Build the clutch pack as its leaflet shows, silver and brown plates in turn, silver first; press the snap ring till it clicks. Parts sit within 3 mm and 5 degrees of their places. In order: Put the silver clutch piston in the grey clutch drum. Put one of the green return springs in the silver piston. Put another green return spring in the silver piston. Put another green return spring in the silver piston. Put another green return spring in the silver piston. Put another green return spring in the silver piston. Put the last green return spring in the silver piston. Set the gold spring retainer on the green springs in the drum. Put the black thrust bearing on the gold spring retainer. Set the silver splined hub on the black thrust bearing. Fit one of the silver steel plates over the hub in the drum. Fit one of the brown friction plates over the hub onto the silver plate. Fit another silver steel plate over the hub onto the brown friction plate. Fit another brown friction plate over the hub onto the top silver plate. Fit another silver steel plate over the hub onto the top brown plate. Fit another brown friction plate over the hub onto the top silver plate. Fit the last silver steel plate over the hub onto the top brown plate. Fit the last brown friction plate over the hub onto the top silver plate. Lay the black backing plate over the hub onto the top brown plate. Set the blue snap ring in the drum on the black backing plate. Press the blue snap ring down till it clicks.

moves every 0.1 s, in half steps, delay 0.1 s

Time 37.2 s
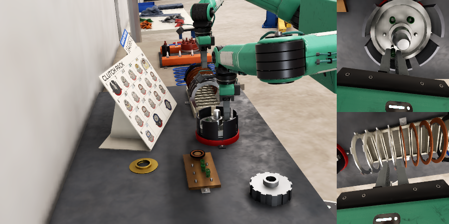C523 R533603611500600500496500600016e578527691 L545628535500600501513499599011e563553445

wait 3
L501498498
L501500496
hold
hold
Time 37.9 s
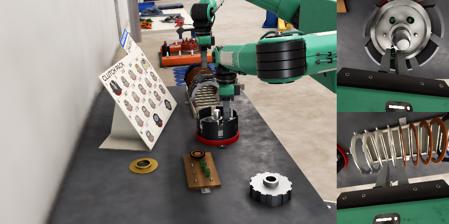C523 R533603611500600500496500600016e578527691 L545628535500600501513500599011e563553445

hold
L502504501
L502510501
L501516498
L501518498
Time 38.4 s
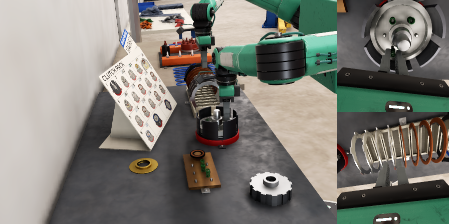C523 R533603611500600500496500600016e578527691 L545629535500600500513500599011e563554445

L503516499
L503510499
L503504499
hold
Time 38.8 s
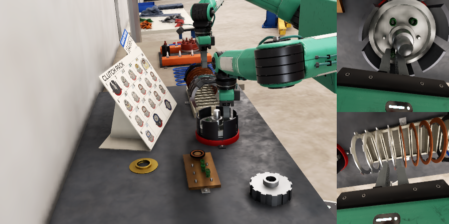C523 R533603611500600500496500600016e578527691 L545633535500600500513500599011e563556445

hold
L503498499500500500511
hold
hold
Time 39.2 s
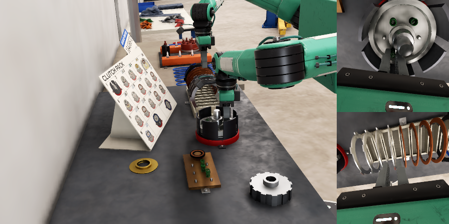C523 R533603611500600500496500600016e578527691 L545633535500600500513500599021e563556445

hold
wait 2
L502476501e500482500
L501452498500498500500
L497430492500494500500
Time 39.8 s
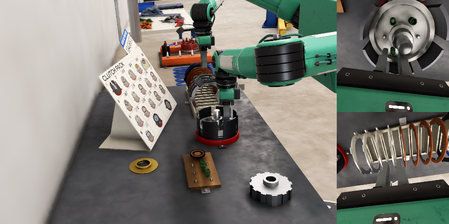C523 R533602611500600500496500600016e578527691 L545630535500600501513500599022e563555445

L493428480500490500500
L481450459500480500500
L472482438498470499500
L465502429500462500500
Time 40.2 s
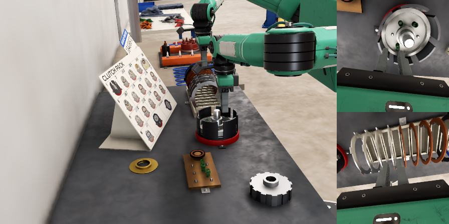C523 R533603611500600500496500600016e578526691 L542618529500600500502500600022e566548441

L463510428500460500500e534504455
L466516427500460500500
L465518429500462500500
L466522432500462500500
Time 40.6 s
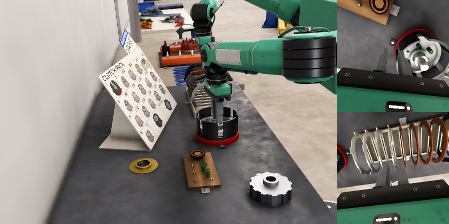C523 R533603611500600500496500600016e578527691 L534621514500600500473500596022e573549431

L466526432498462499500
L466528432497462501500
L466528432499460502500
L466528432500460500500e518512481
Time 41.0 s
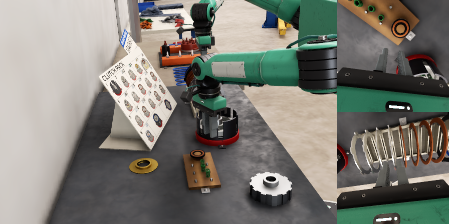C523 R533602611500600500496500600016e578527691 L526627499500600500447500585022e579552425

L467526434500462500500e514508486
L473522447499470502500
L483516461499478502500
L493506480
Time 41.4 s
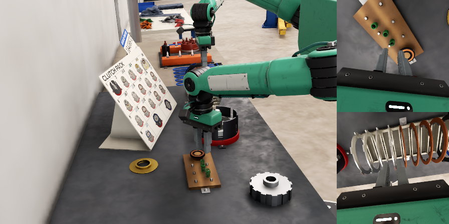C523 R533603611500600500496500600016e578527691 L520632486500600500428500569022e583555421

L498500493
L502498501500500500500
hold
L502500501
L502508501
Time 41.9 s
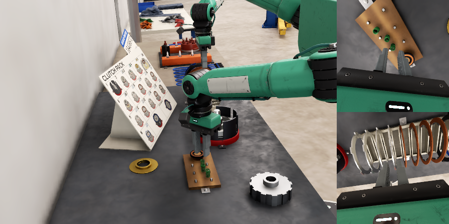C523 R533602611500600500496500600016e578527691 L519633485500600500426500567022e584555420

L502516501
L502524501
L500526500
L502522501
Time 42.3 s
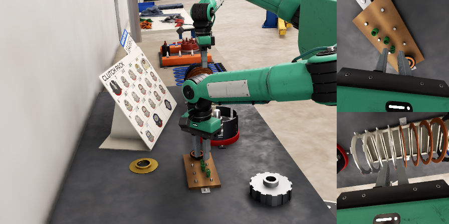C523 R533602611500600500496500600016e578527691 L519637485500600500426500567022e583557421

L502514501
hold
L503500499
L503498499500500500478
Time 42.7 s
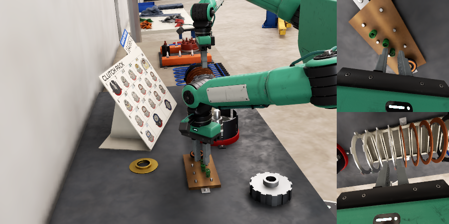C523 R533602611500600500496500600016e578527691 L519640485500600500426500567022e583559421

hold
hold
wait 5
L501498503
L503498503
